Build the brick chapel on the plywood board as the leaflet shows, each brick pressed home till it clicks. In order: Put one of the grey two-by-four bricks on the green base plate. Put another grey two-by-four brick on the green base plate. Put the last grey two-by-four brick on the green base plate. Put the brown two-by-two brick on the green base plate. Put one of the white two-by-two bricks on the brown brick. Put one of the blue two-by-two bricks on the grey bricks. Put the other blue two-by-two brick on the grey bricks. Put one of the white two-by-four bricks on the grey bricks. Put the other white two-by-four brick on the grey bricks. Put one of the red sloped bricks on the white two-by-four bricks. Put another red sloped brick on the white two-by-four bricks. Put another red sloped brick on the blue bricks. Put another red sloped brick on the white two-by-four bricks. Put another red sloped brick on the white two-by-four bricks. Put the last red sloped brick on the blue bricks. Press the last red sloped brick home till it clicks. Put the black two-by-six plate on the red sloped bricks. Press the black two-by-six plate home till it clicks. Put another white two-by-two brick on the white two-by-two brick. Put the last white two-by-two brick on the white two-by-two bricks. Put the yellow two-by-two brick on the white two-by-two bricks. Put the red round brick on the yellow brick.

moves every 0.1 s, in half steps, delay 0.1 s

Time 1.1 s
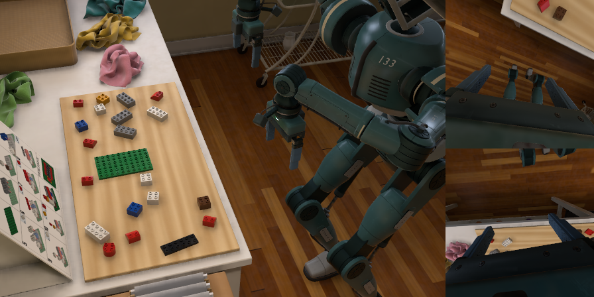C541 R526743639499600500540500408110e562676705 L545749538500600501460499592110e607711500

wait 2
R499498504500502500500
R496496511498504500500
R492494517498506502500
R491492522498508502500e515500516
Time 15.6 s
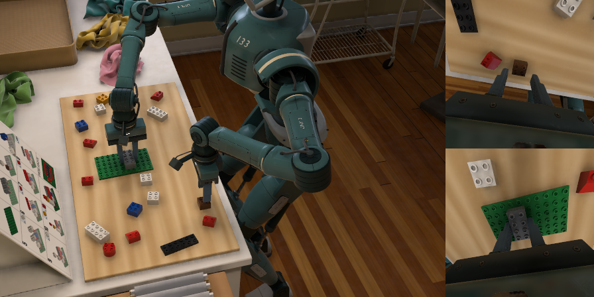C541 R439802590500600499404499473031e450724660 L496794546500600500476500597045e556729502

hold
hold
hold
R498516500
R498502500500500500513
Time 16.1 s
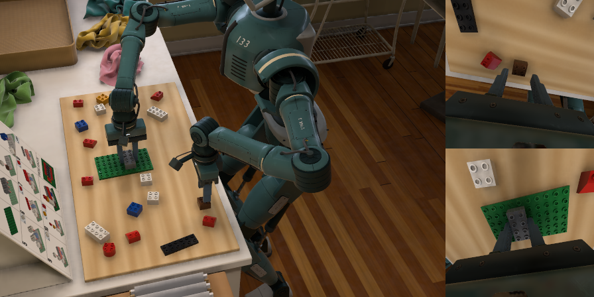C541 R439803590500600499404499473031e450725660 L496794546500600500476500597045e556729502

R500500500
R500498500
hold
R500496500
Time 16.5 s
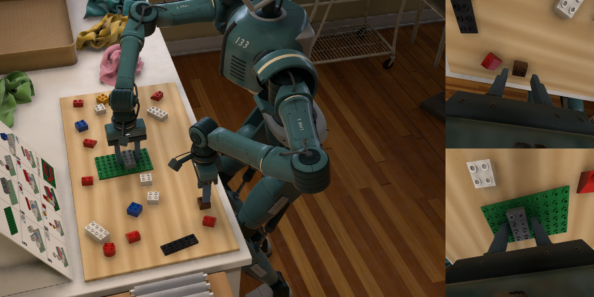C541 R439803590500600499404500473044e450724661 L496794546500600500476500597045e556730502

R500484500
R499468504500502500534
R497460521500508500500
R494462543500516500500
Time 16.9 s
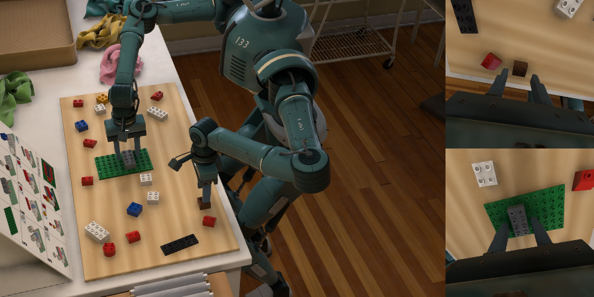C541 R439798591500600499403499474050e450722661 L496794546500600500476500597045e556729502

R489472578502530500500
R486480607502544500500
R484488622500550500500
R484492626500552500500e497470616
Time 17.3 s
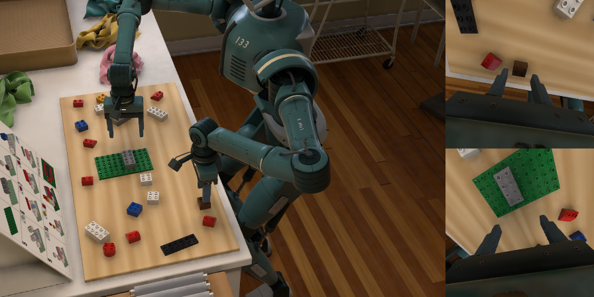C541 R437792606499600500400499495078e446715677 L496794546500600500476500597045e556729502

R483496628502554500500e505478615
R483500628502554498500e513486615
R483506628500552498500e521494612
R484510626500552500500e530494609
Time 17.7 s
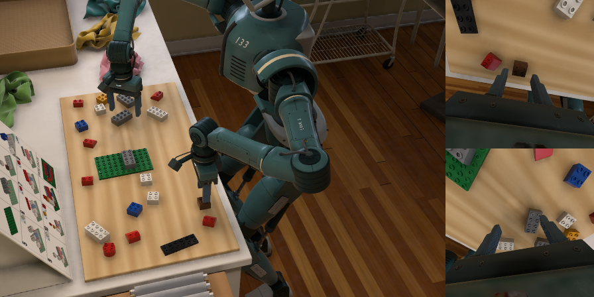C541 R433791637500600499408500538078e447710702 L496794546500600500476499597045e556730502

R485514617502552500500
R486516607502548500500
R489514578502536500500
R493510548502522500500
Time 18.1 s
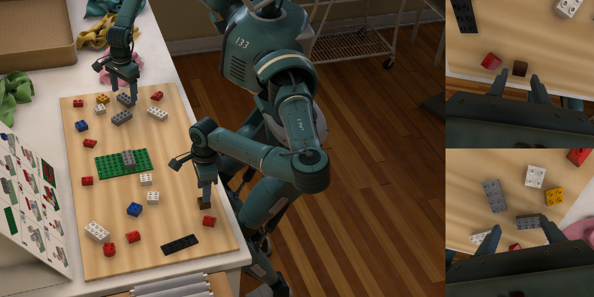C541 R430794661500600499427500569078e454711724 L496794546500600500476500597045e556730502

R497504521502510500500
hold
R500500502
hold
R500502500500500500500
R500514500
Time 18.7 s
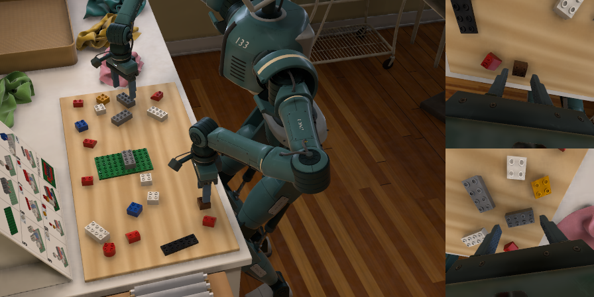C541 R430795665500600500433500574078e457712729 L496794546500600500476500597045e556730502

R502526502
R503534504
R500536502
R500528500
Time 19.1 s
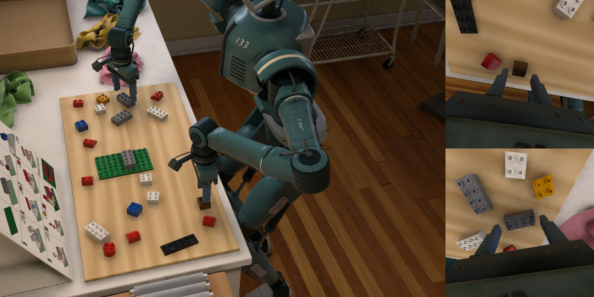C541 R430800666500600500433500574078e456714729 L496794546500600500476500597045e556730502

R500514500500500500472
R500506500
R500504500
hold
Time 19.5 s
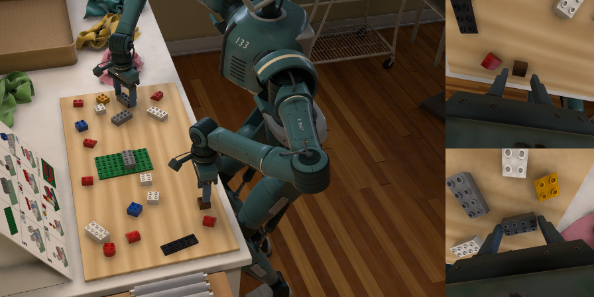C541 R430804666500600500433500574066e455716728 L496794546500600500476500597045e556730502

hold
hold
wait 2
R500484500
R500466498
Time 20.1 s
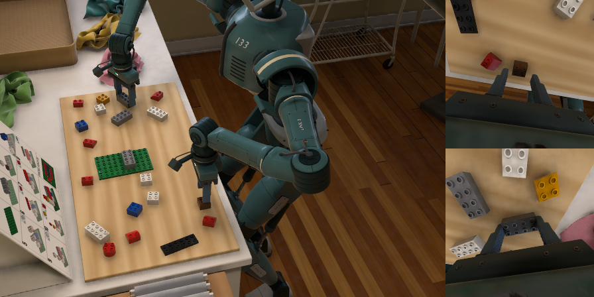C541 R430804666500600500433500574063e455716728 L496794546500600500476500597045e556730502

R500452484500504500500
R501450465500506500500e495468479
R502460429500512500500 L500500500
R503474394500518500500
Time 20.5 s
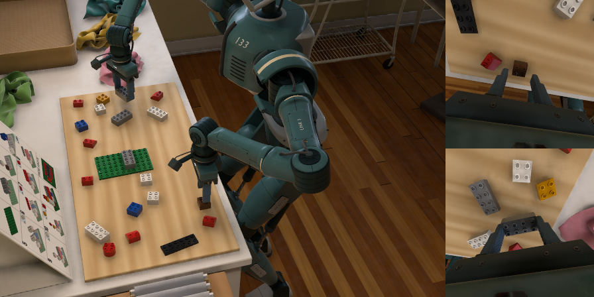C541 R430794660500600500435500576063e455711727 L496794546500600500476500597045e556730502

R504486374500520500500
R503488368500522500500
R504492366500522502500
R504496366498522502500e489502374
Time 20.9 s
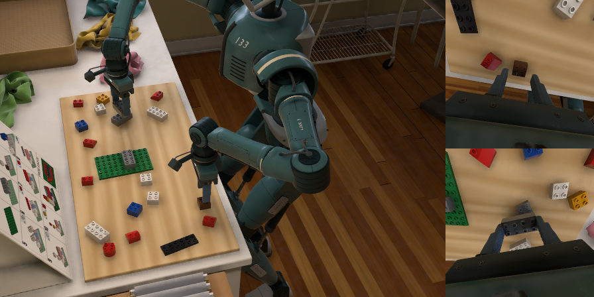C541 R431790633501600501448500585063e448709704 L496794546500600500476500597045e556730502

R504500364498522500500
R503506368498522500500
R502510374498522502500
R501512383498520502500
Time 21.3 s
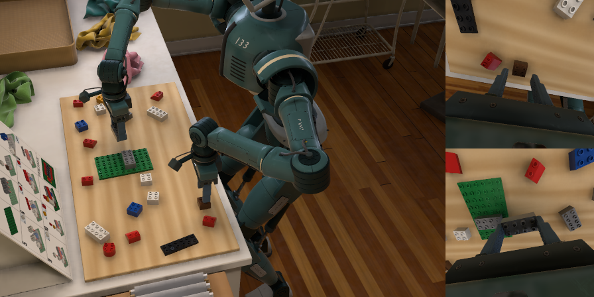C541 R432791604501600500463500593063e447712677 L496794546500600500476500597045e556730502

R501510413498516502500
R500508445498510500500
R496504476
R497502494500502500500
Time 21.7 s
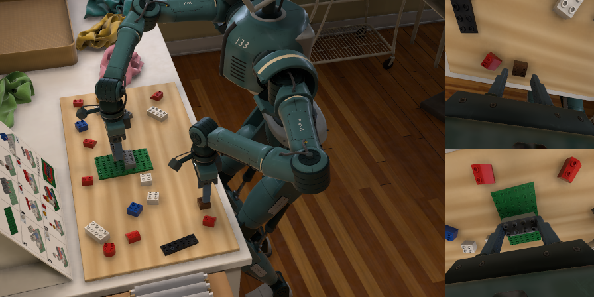C541 R432793587500600500473500596063e452718658 L496794546500600500476500597045e556730502

hold
hold
R498510500
R498522500500498500500
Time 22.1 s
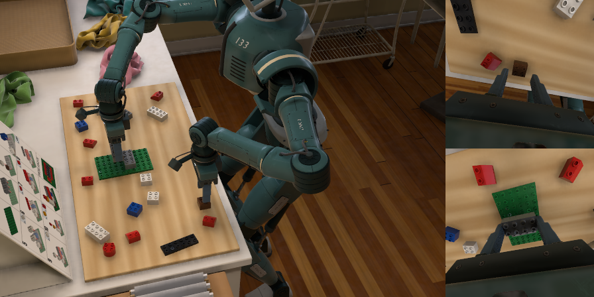C541 R432793587500600500473500596063e452718657 L496794546500600500476500597045e556730502

R498530500
R500532500
R502530500
R502524500
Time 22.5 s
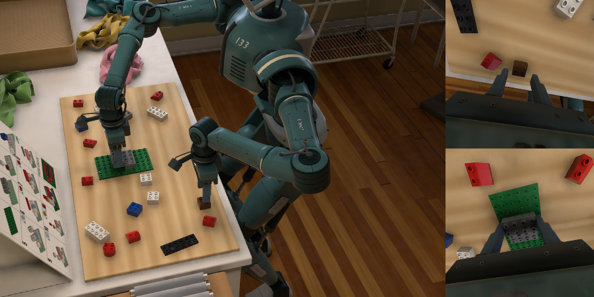C541 R431799587500600500472500596063e452722656 L496794546500600500476500597045e556730502

R498514500
R496506499
R497504496
R499504496
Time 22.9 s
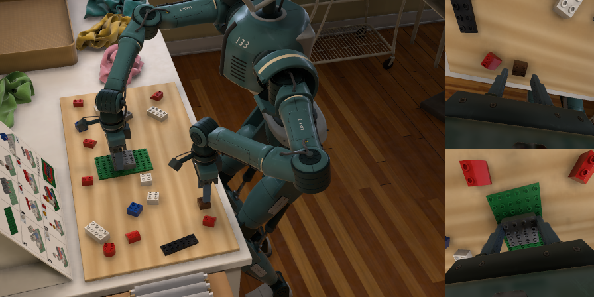C541 R432801587501600500472500596063e452724655 L496794546500600500476500597045e556730502

R504504497
R506504499
R505504503
R503504506
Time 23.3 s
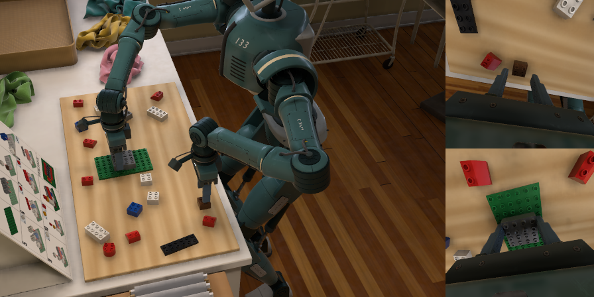C541 R432801587500600500472500596063e452723656 L496794546500600500476500597045e556730502

R501504506
R497506505
R498516500
R500528500
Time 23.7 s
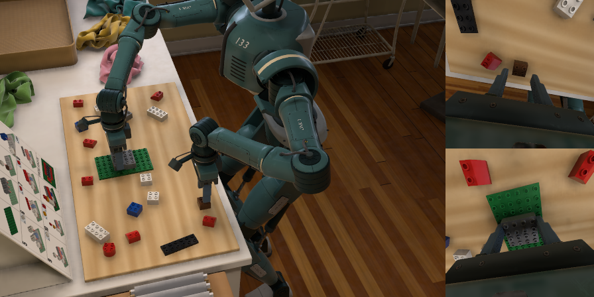C541 R432801588500600500472500596063e452723656 L496794546500600500476500597045e556730502

R500536500
R500538500
R500536500
hold
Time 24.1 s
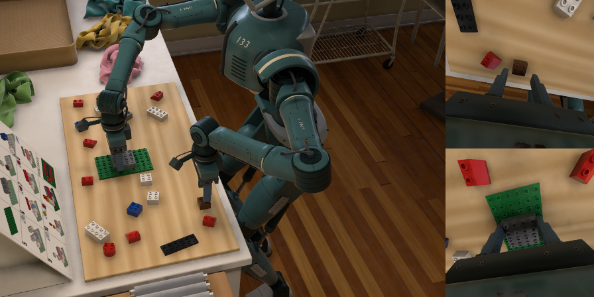C541 R432802588500600500472500596063e452724655 L496794546500600500476500597045e556730502

hold
hold
R500518500
R500504500500500498513
R500500500
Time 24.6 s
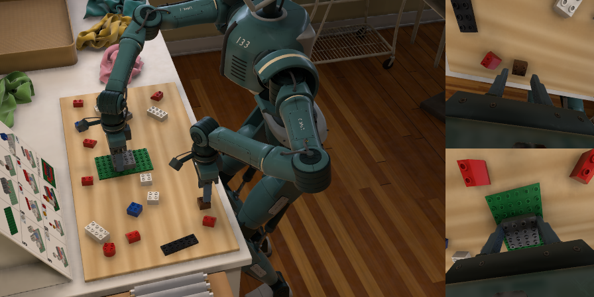C541 R432803588500600500473500596063e452724655 L496794546500600500476500597045e556730502

hold
hold
R500496500
R500480500
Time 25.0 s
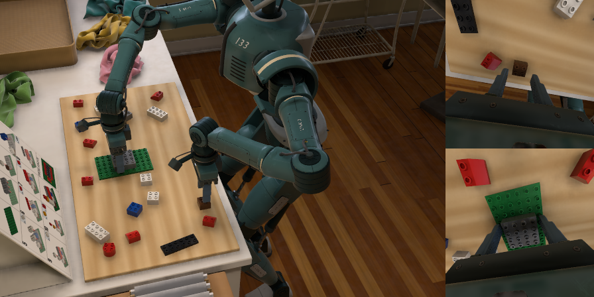C541 R432803587500600500473500596076e452724656 L496794546500600500476500597045e556730502

R501464506500502500500
R498460529500512502503
R496466555500526502500
R493476592500546500500e478448582
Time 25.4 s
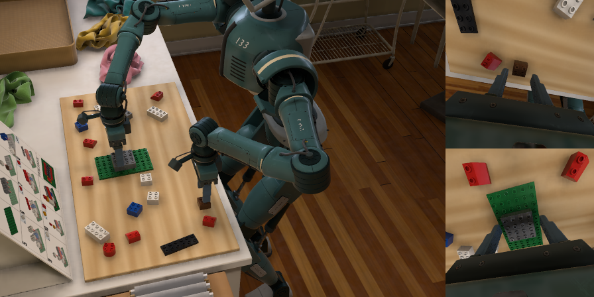C541 R432796590500600500476500597079e451720659 L496794546500600500476500597045e556730502

R492484621502564500500e480448608
R492492635502572500500e487454617
R492502637500572500500
R493510630500572500500
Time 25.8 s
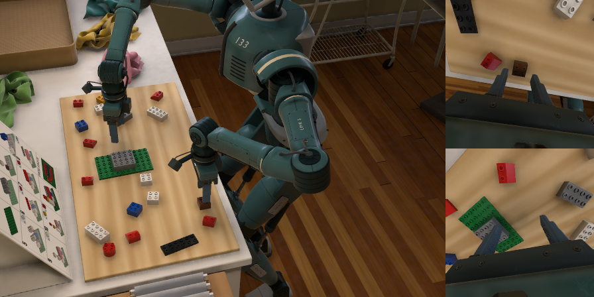C541 R430792613499600500519500598079e447709681 L496794546500600500476500597045e556730502

R494512620502568500500
R495512592502554500500
R496510557502536500500
R498506527
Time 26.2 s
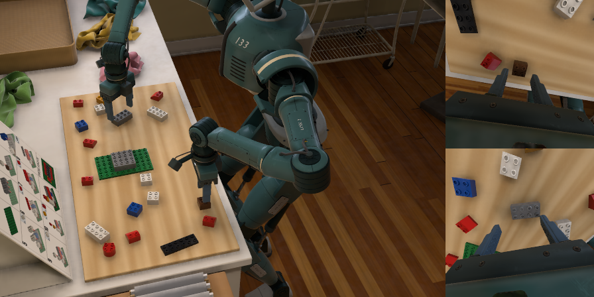C541 R429794637499600500559500581079e449705702 L496794546500600500476500597045e556730502

R499502508500504500500
hold
hold
R500512500
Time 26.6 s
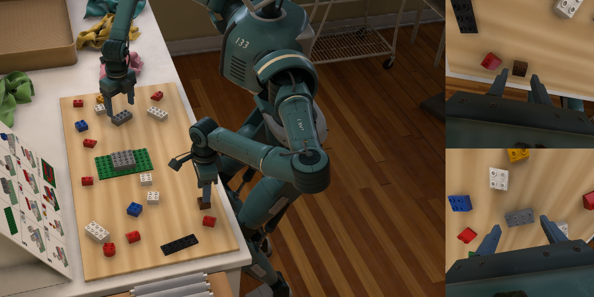C541 R429795642499600500568501574079e449704705 L496794546500600500476500597045e556730502

R500526498e491524497
R500534500e490536501
R500534500e492532499
R500526500
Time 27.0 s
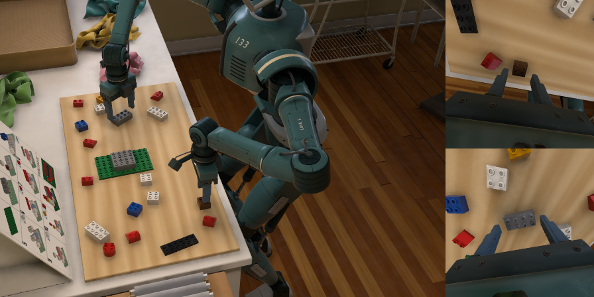C541 R429799642500600500568500574079e448709705 L496794546500600500476500597045e556730502

R500514498500500500471
R500508500
hold
hold
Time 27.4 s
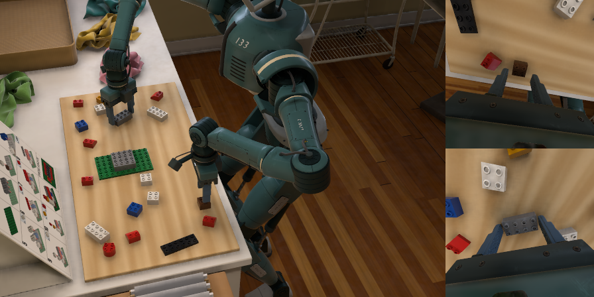C541 R429804642500600500568500574067e447711704 L496794546500600500476500597045e556730502

hold
hold
hold
R500486500
R500468498
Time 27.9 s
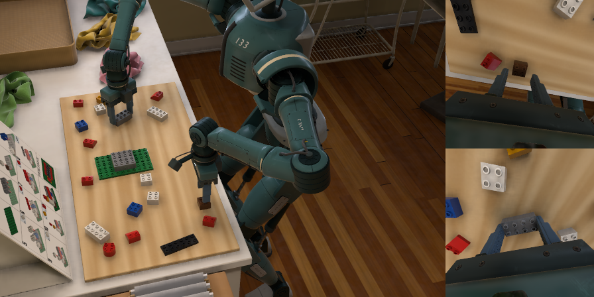C541 R429804642500600500568500574063e447712704 L496794546500600500476500597045e556730502

R499454490500496500500
R498452474500488500500
R495462440500472498500
R492476408500454498500
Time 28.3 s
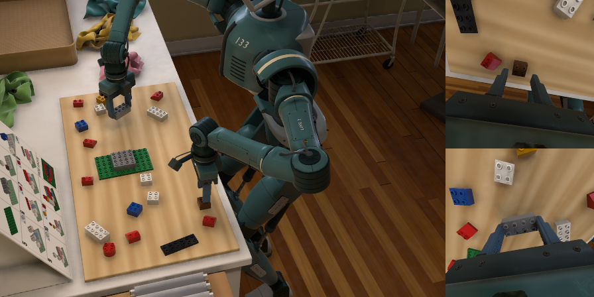C541 R429795639500600500565500576063e448708704 L496794546500600500476500597045e556730502

R491486388500444500500
R490492378500440500500
R490496376500438500500
R492500376498436500500
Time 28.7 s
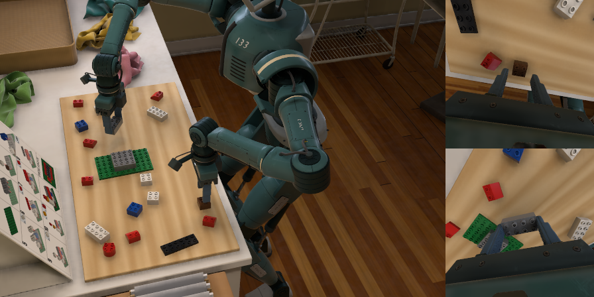C541 R427791616501600501531499595063e446711684 L496794546500600500476500597045e556730502

R491504382498438500500
R491508396498442500500
R493508422498456502500
R495506452498472502500
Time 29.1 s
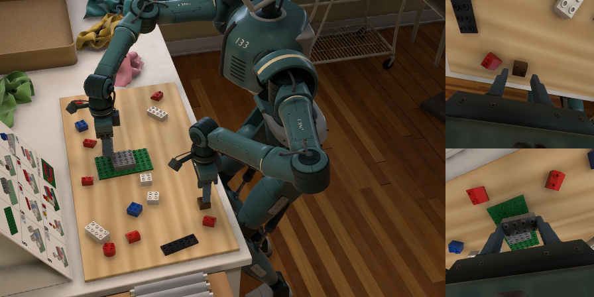C541 R425792589501600501481499598063e451720659 L496794546500600500476500597045e556730502

R495504481
hold
R498500500
R500500500500500500500
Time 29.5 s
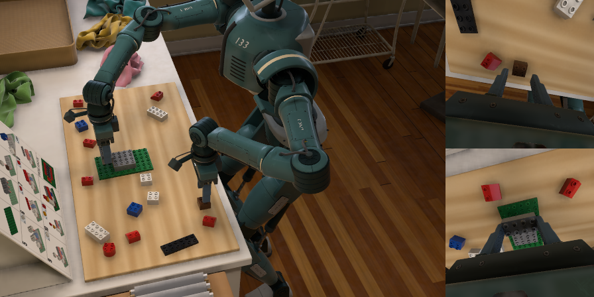C541 R424793585500600500473500596063e454723652 L496794546500600500476500597045e556730502

R500502500
R498510500
R496520501
R498530500
R500534500
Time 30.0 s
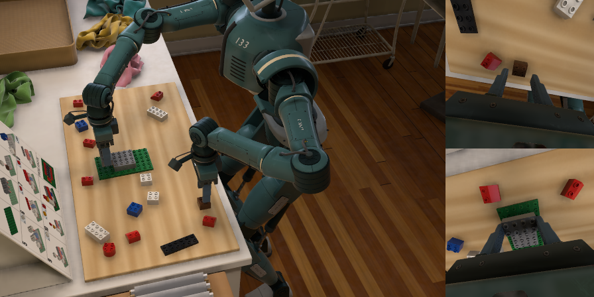C541 R424796585500600500473500596063e454725652 L496794546500600500476500597045e556730502

R502530500
R502522500
R498514500
R496506499
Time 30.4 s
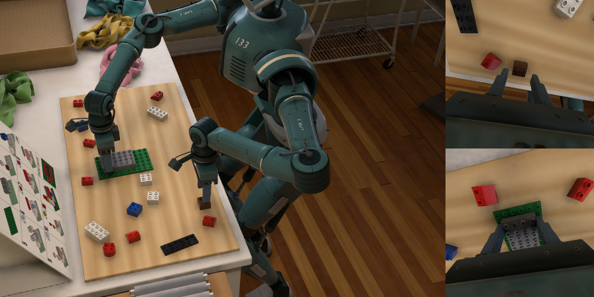C541 R424802585500600500473500596063e454728651 L496794546500600500476500597045e556730502

R497504496
R499504496
R504504497
R506504499
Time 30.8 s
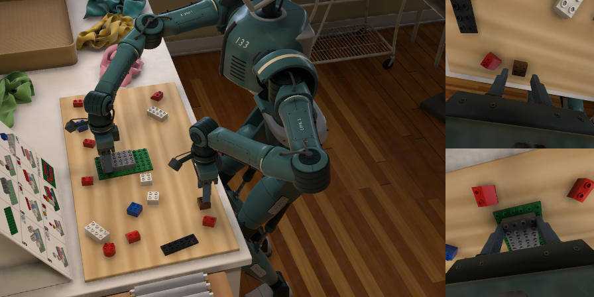C541 R424802585500600501473499596063e455729651 L496794546500600500476500597045e556730502

R505504503
R503504506
R501504504
R497506505
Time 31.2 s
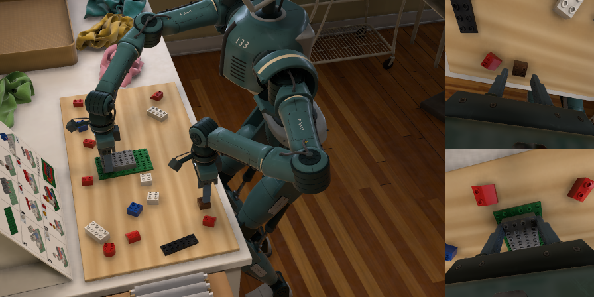C541 R424802585499600500473500596063e454728652 L496794546500600500476500597045e556730502

R498516500
R500528500
R500536500
R500538500
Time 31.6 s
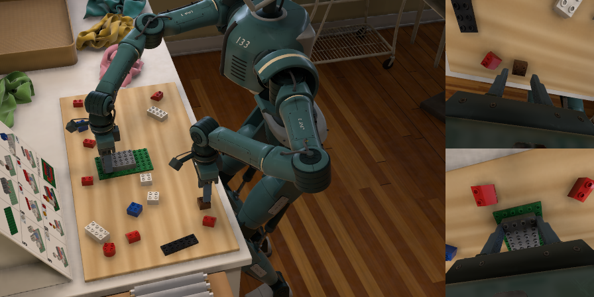C541 R424802585500600500473500596063e454729651 L496794546500600500476500597045e556730502

R500536500
hold
R500536500
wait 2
R500518500 L496514499500498500500
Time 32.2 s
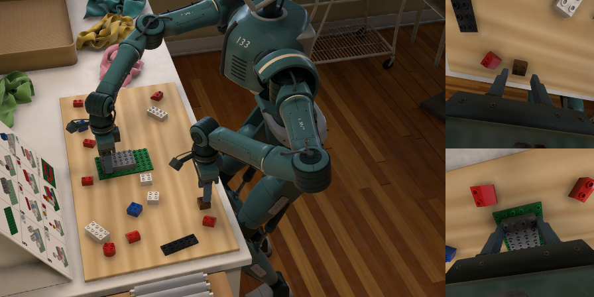C541 R424803585499600500473500596063e455729651 L496794546500600500476500597045e556730502

R500504500 L496528499500494498500
R500502500 L498536498
L500536500500498500500
L500528500
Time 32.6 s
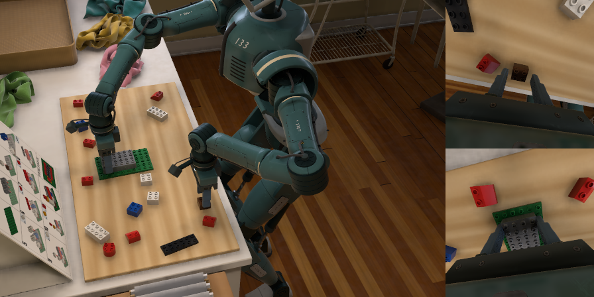C541 R424803585500600500473500596063e454729651 L496800546501600500473500596045e554731502

L500516500
L500508500
hold
hold
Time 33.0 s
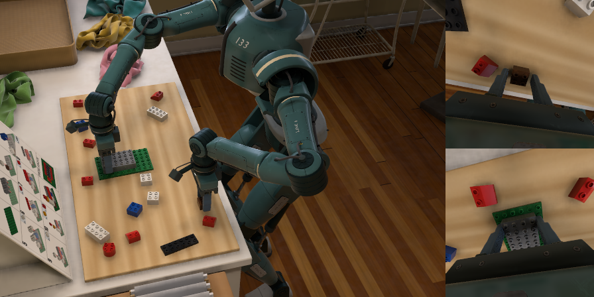C541 R424803585500600500473500596063e454729651 L496803546500600500473500596045e554732502

R500502500500500500513 L500500498500500500472
hold
hold
hold
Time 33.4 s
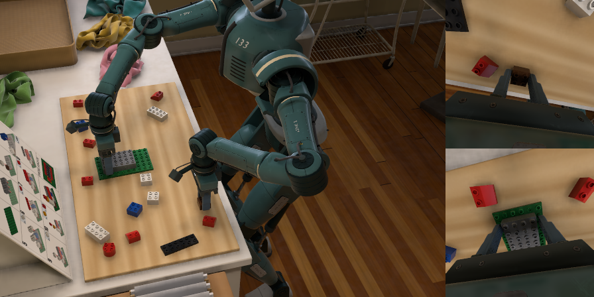C541 R424803585499600500473500596076e454729651 L496803546500600500473500596031e554732502

hold
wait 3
R500482500 L500486500
R497464505500498500470 L498470502
R487458522500496500500 L493456507
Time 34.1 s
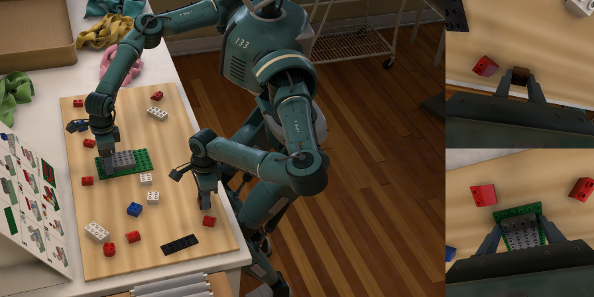C541 R424803585500600500473500596076e454728652 L496803546500600500473500596030e554731502

R476464544500492500500 L484452516
R456474573500488500500e471470565 L463462536e435490498
R442484600500482498500e470474585 L440476557e394488506
R432494613500478498500 L422484572
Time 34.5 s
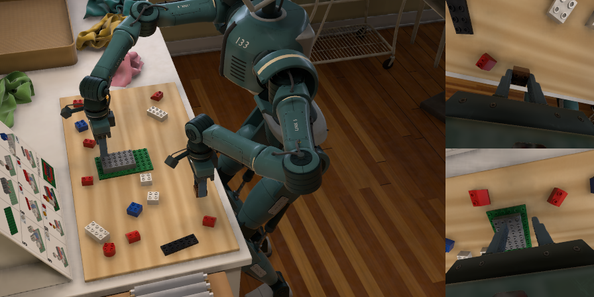C541 R419794595499600500467500595046e450722661 L492793550500600500473500596030e548730501

R434500613500478498500 L417488579500498500500
R437506608500480500500 L413492584500498502500
R442512600500480500500 L414498586
R457514575500484500500 L414502586
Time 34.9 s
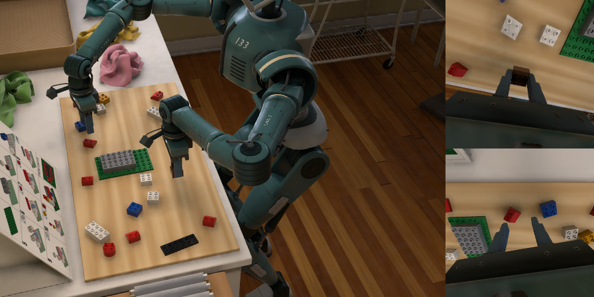C541 R405793619500600500453500588046e445720680 L474790567501600500472501596030e519729508

R475510546500490500500 L415504581
R487504520 L418508577e410498572
R495500507 L427510567e431500565
L447508548
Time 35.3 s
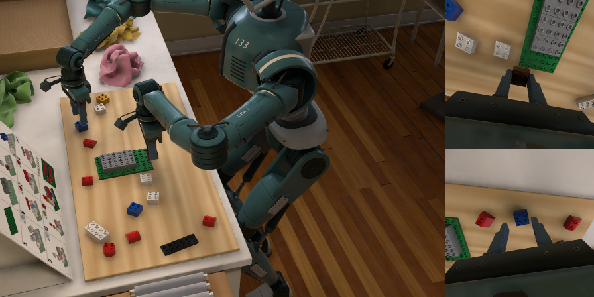C541 R398795631500600500445500584046e444722687 L456790585501600500472501596030e497729523

L468506529
L486504512
hold
hold
